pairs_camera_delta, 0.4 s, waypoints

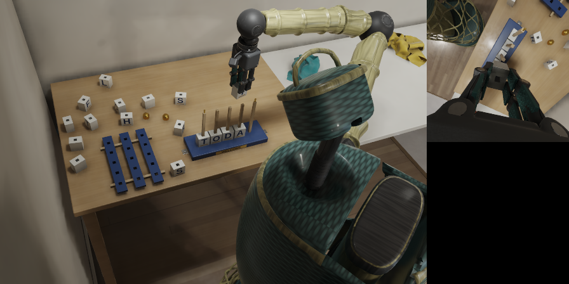R 94 -201 1363, -8 67 74, -59 -63 50, 32. Base. Camera 1178, 6 -66 -75

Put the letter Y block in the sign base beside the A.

position x=+65 y=-13 z=+32 rotation rx=-0.9 ry=+10.3 rz=+10.3 grip=-11
